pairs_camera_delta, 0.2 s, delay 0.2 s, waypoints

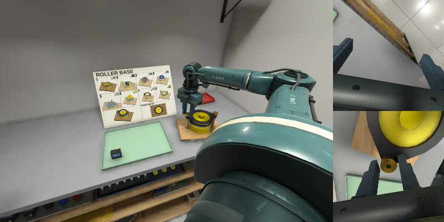R 104 12 650, 0 82 57, 66 43 -62, 31. L -372 74 193, 0 82 57, -67 42 -61, 110. Base. Head -48 35. Camera 495, 0 -82 -57

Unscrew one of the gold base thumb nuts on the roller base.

R: position x=+0 y=+0 z=+0 rotation rx=+0.0 ry=+33.5 rz=+23.3 grip=-31 | L: position x=+0 y=+0 z=+0 | base forward=+0 left=+0 turn_left=+0.0 | head pan=+0.2 tilt=+0.0
